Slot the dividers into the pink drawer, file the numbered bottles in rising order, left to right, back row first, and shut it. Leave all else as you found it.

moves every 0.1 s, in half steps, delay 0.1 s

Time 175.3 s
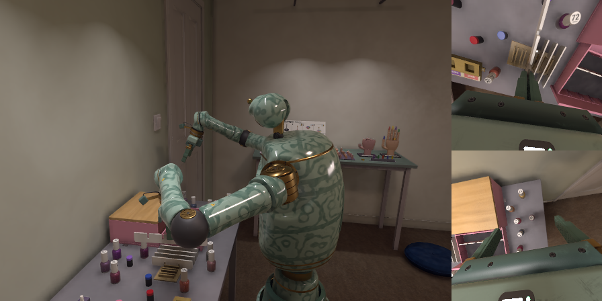C513 R451602621463593503509500600110e529580652 L455630486499600500502500600003e478586418

L515470559500462498500
L515486557500462498500
L513494557500462500500
L513498557500462502500
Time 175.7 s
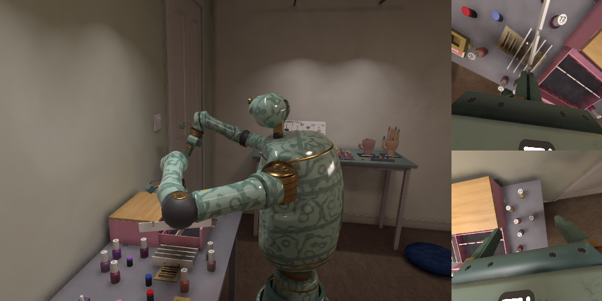C513 R451602621463593503509500600110e529580652 L458626498500600499475501597003e471580427

L515498559502462502500
L515498559502462500500
L515500559500462500500
L515498559500462500500
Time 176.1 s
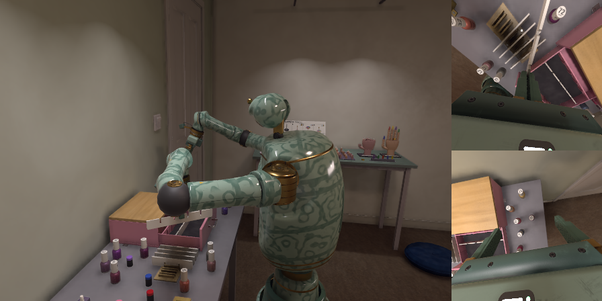C513 R451602621463593503509500600110e529580652 L461626510500600500449501586003e467576438

L515498557502462500500
L515498557502462500500e488490550
L515500557500464502500e489490556
L515498559500464502500
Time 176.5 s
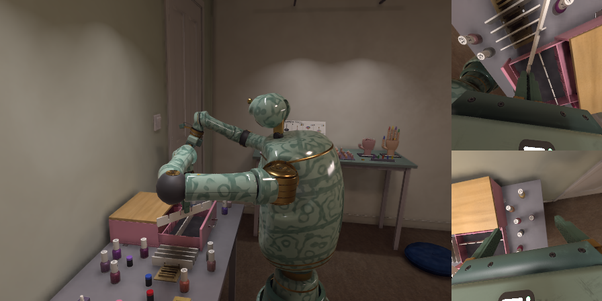C513 R451602621463593503509500600110e529580652 L464626523500600500428500569003e464573450

L515498559500462500500
L515500555500464500500
L515502555502464500500
L514506553502466500500
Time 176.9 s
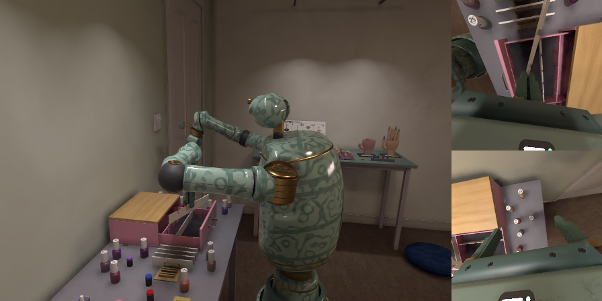C513 R451602621463593503509500600110e529580652 L467627535500600500412500547003e463570462

L512510551500466500500
L512518547500468502500
L511528543500472502500
L510540535502478500500
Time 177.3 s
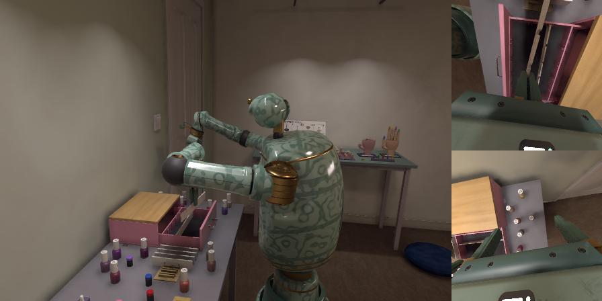C513 R451602621463593503509500600110e529580652 L470631545500600499403500525003e464569473

L507550525502484500500
L504546514
L502534504
L502518500
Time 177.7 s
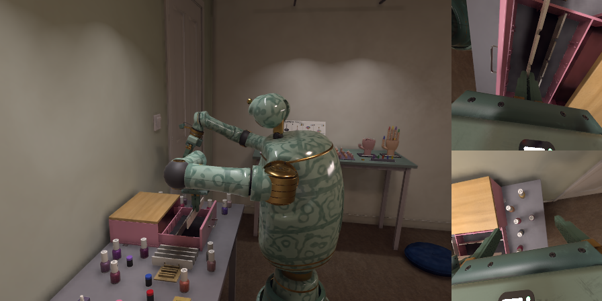C513 R451602621463593503509500600110e529580652 L471640548500600500402500518003e464575476

hold
hold
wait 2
L502508500
L502518502502500500500
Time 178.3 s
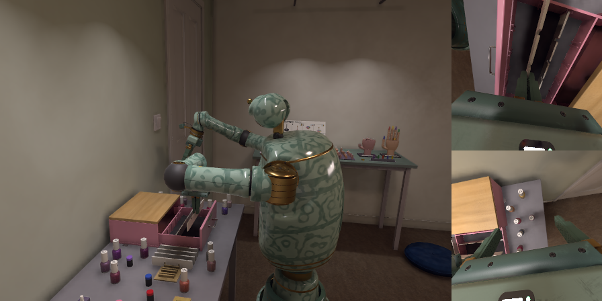C513 R451602621463593503509500600110e529580652 L471641548500600500402500519003e464576476

L502522502
L500520500
L500520500
L502520500
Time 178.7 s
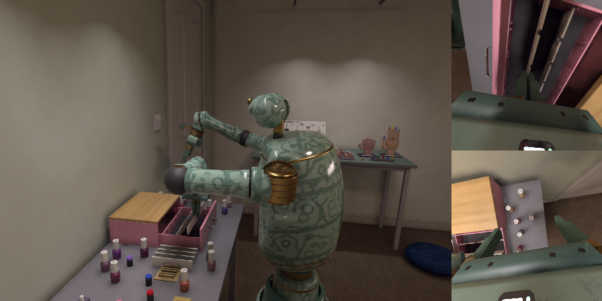C513 R451602621463593503509500600110e529580652 L471645549500600501402500519003e464580476

L502524500
L502530500
L502532500500500500500
L502528500
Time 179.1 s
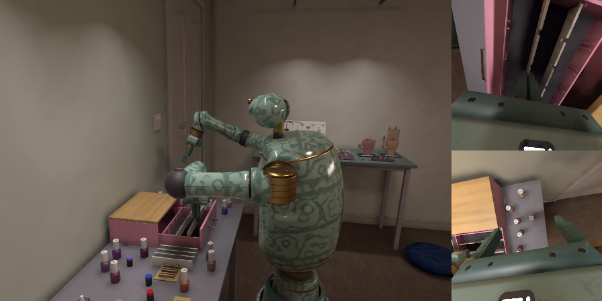C513 R451602621463593503509500600110e529580652 L471651549500600501402500518003e464584477

L502524500
L502518500
hold
hold
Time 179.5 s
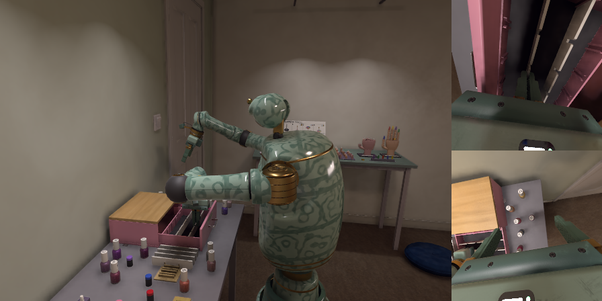C513 R451602621463593503509500600110e529580652 L471655549500600501402500518003e465586477

L502502500
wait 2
L502502500500500500512
L502500500
hold
